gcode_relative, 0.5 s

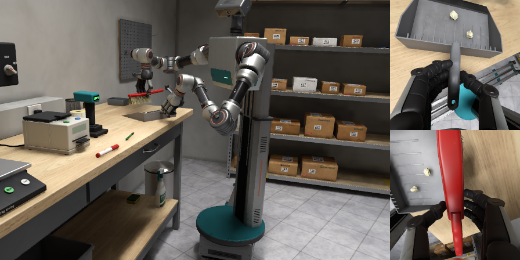R 475 -341 1025, 1 0 -100, 47 -88 0, 30, tips 0 -24 144, 23 23 147, 0 23 147, -23 23 147. L 399 -76 955, 18 -59 -78, -89 -44 13, 16, tips 0 16 145, 23 -14 145, 0 -18 146, -23 -15 146. Base. Camera 925 1672 1306, -36 -90 -24, -93 36 4

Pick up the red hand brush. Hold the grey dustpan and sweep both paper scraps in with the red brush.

T1 G91 G1 X4.4 Y-3.9 Z5.1 A0.0 B0.0 C0.0 S15.1
T2 G91 G1 X0.0 Y0.0 Z0.0 A0.0 B0.0 C0.0 S1.1
